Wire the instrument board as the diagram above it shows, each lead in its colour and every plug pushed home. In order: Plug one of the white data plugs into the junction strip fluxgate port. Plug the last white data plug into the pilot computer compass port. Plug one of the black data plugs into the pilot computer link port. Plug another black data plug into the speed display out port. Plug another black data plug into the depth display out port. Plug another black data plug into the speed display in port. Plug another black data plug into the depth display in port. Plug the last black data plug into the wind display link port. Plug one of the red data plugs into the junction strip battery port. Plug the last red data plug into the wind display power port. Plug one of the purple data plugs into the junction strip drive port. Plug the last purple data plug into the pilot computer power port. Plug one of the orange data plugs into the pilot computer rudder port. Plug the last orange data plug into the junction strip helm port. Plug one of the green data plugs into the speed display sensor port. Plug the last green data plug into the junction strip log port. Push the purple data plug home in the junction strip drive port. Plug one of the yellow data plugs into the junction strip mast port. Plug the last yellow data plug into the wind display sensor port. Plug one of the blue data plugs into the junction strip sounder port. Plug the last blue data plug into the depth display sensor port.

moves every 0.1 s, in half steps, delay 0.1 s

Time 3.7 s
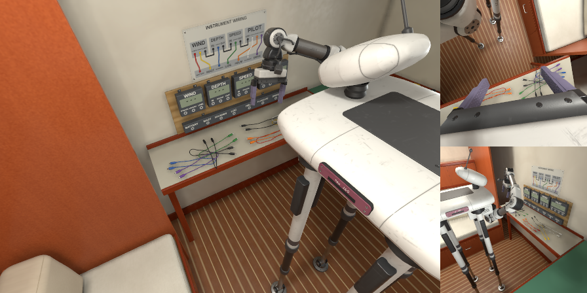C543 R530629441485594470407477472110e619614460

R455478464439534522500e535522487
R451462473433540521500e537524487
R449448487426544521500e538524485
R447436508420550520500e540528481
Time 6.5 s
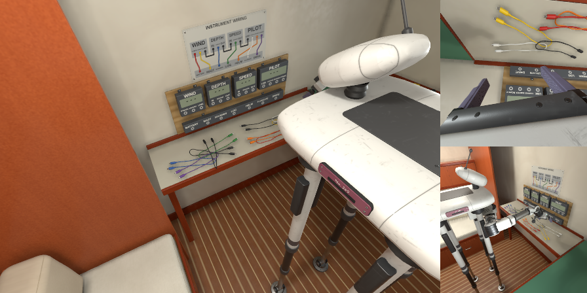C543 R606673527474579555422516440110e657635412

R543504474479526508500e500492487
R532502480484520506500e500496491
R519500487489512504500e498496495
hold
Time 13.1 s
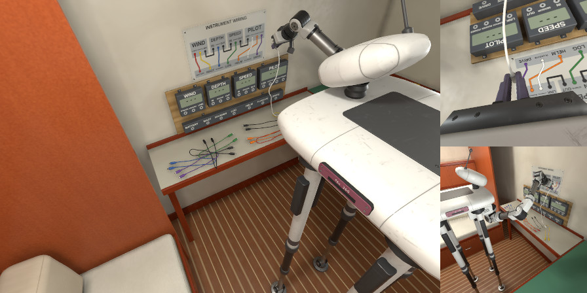C543 R556615555468566568409500458011e627631465

R500464500
R500480500
R500492500
hold
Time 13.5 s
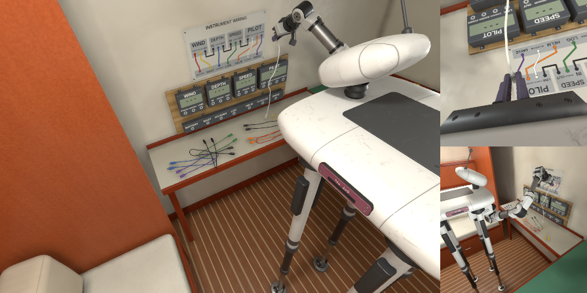C543 R556607555467565569410500456011e624628466

hold
hold
hold
hold
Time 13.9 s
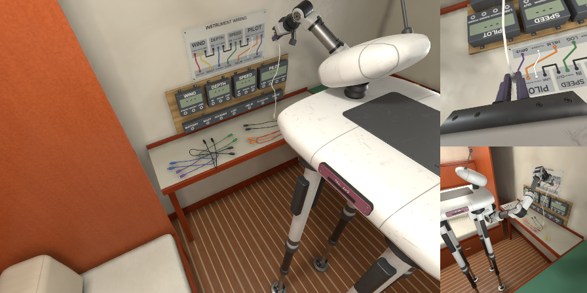C543 R556607555467564569410500457011e624627465

hold
hold
hold
hold
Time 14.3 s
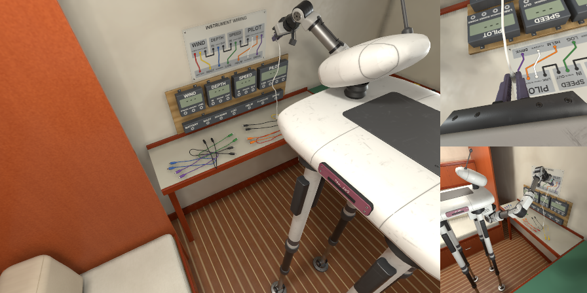C543 R556607555467564569410500457011e624628465

hold
hold
hold
hold
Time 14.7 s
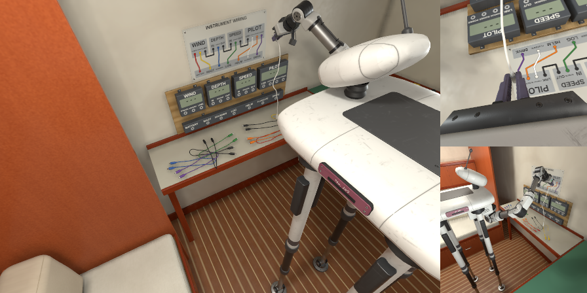C543 R556607555467564569410500457011e624628466

hold
hold
hold
hold
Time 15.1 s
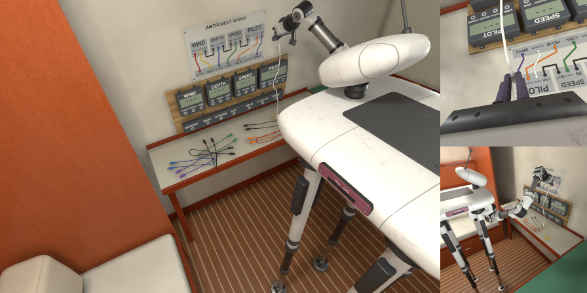C543 R556607555467564569410500457011e624628466

hold
R502466501513500506500
R508430502524500511500e511492485
R526414501527500513500
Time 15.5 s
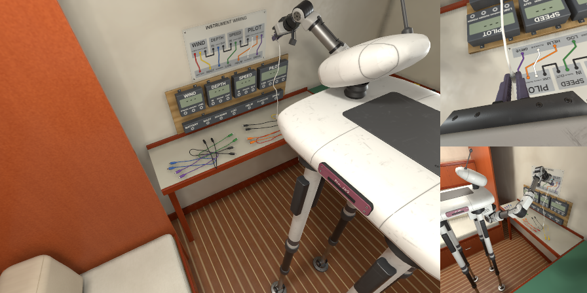C543 R556605556466562571410500457011e624628465

R541420506527500513500
R550450510520500509500
R552482511
R552498511504502502500e521512488
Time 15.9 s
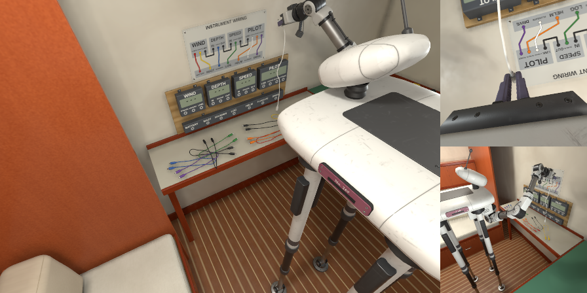C543 R563589556461545580410500456011e628628462

R555500510e519508489
R571502513500500500500e518512491
R585502518e515512492
R596502521e515512492
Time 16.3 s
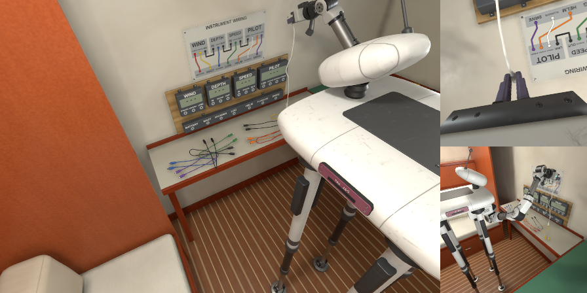C543 R576589559461544581410500457011e632631460

R602500519e512508493
R603500520e507504494
R603500520e504498497
R603500522e498494499
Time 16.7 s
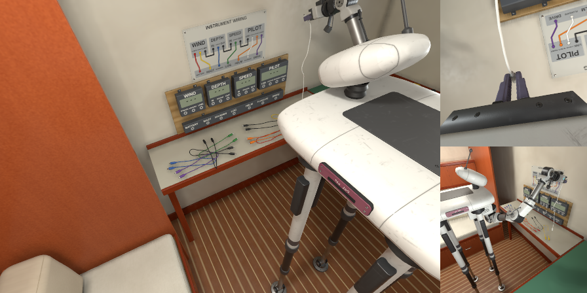C543 R594589562461544581410500457011e634632459

R601500521e493488501
R583500517e488484503
R565502513
R555520510
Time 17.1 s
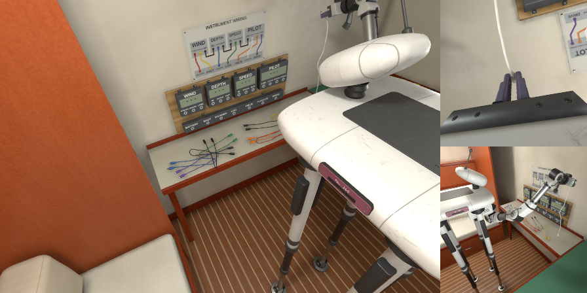C543 R618589567461544581410500456011e633630459

R555540510
R554562512
R545572508
R511560492e542552482
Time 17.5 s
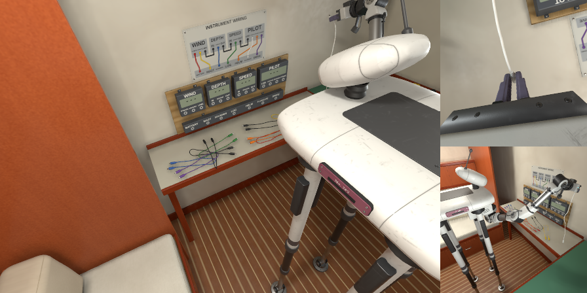C543 R629597569461544581410500457011e635634459

R476540476
R447528458
R432528448
R420526440494498499500e530534463
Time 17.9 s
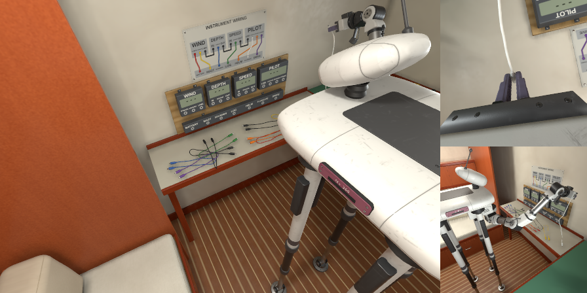C543 R626607565462544582410501457011e644646454

R416526434488498497500e523512471
R414530433484498492500e516500476
R417538437480500491500e510492483
R424554440482500492500e510502483
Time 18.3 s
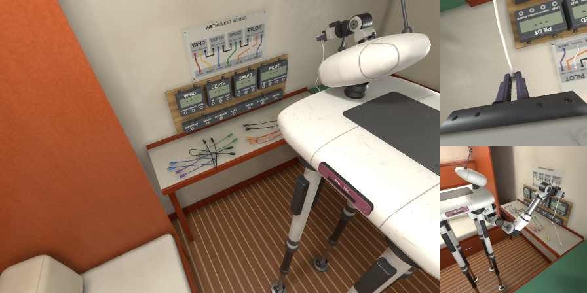C543 R609613552463550578410501457011e649651447

R429566445486498493500e513518482
R435576450488498497500e511526485
R438578453490498498500e511526485
R442582455491500496500
